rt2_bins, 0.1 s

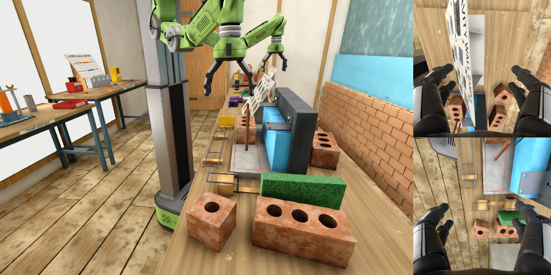R 414 -376 1049, 0 0 -100, 96 30 0, 120, tips 18 -68 146, 18 68 147, -18 68 147, -18 -68 147. L 415 373 1050, 0 0 -100, 95 31 0, 106, tips 18 61 146, 18 -61 147, -18 -61 147, -18 61 147. Base. Camera 644 -970 1167, -43 81 -40, 89 46 -3

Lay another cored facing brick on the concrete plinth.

0 128 129 128 128 128 128 12 128 128 128 128 128 128 128 128 128 128 128 128 128 129 128 128 128 128 41 128 128 128 128 128 128 128 128 128 128 128 128 128 126 128
